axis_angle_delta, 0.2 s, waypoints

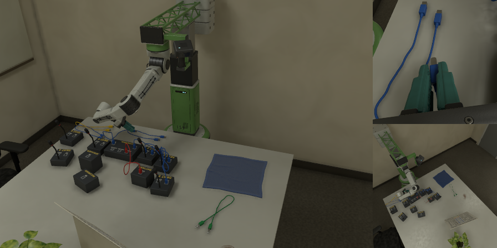R 497 -151 81, -25 68 -69, 94 34 0, 12. Base. Camera 2242 920 1314, -80 -31 -51, -35 94 -3

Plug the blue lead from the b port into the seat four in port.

position: 2.7 -4.9 1.6; rotation: -0.61 -0.27 0.74 14.2; gripper: 0.0
base: 0.0 0.0 0.0
